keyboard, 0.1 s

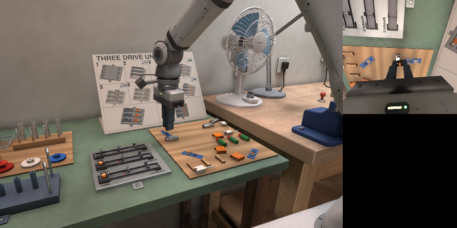R -10 270 668, 0 100 2, -52 -2 85, 17. Camera 1172, 0 33 94, 100 0 0

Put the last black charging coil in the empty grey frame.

> a24 s14 i1 e1 x17
